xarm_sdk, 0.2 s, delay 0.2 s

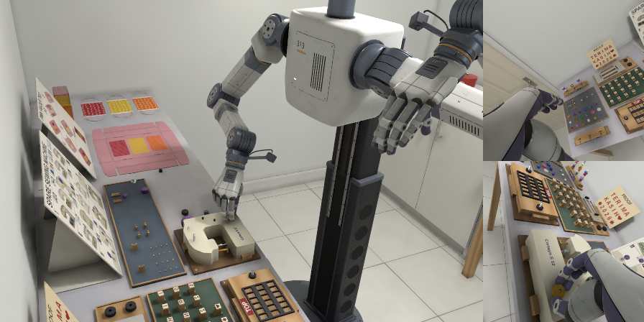R 345 -34 65, 0 0 -100, 78 62 0, 16, tips 16 32 123, 23 63 125, 6 61 124, -10 40 64, -21 39 58. L 320 472 535, 0 0 -100, -100 0 0, 96, tips 15 12 123, 21 -106 124, 4 -106 125, -13 -107 122, -28 -104 102. Base. Camera 939 921 859, -48 -74 -48, -85 53 4
right.set_servo_cartesian([344.7, -34.2, 65.3, 179.9, -0.2, 128.3])
right.set_gripper_position(137)
right.move_thumb(15.8, 31.6, 123.0)
right.move_index(23.4, 62.8, 124.7)
right.move_middle(5.7, 61.4, 123.6)
right.move_ring(-9.8, 40.5, 63.7)
right.move_little(-21.3, 39.3, 57.9)
left.set_servo_cartesian([320.0, 472.4, 535.0, -180.0, 0.0, -89.9])
left.set_gripper_position(850)
left.move_thumb(15.0, 12.0, 123.1)
left.move_index(21.1, -105.7, 124.2)
left.move_middle(4.0, -106.2, 125.3)
left.move_ring(-12.6, -106.9, 121.5)
left.move_little(-28.2, -104.4, 102.2)
base.move(0.0, 0.0, 0.0)

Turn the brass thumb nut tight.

right.set_servo_cartesian([343.1, -32.7, 64.8, 180.3, -0.2, 127.8])
right.set_gripper_position(0)
right.move_thumb(17.3, 51.2, 116.5)
right.move_index(21.8, 53.7, 121.9)
right.move_middle(5.3, 53.9, 120.7)
right.move_ring(-9.8, 40.4, 62.3)
right.move_little(-20.3, 39.3, 56.4)
left.set_servo_cartesian([319.9, 472.8, 534.8, -180.0, 0.0, -89.9])
base.move(0.0, 0.1, 0.0)
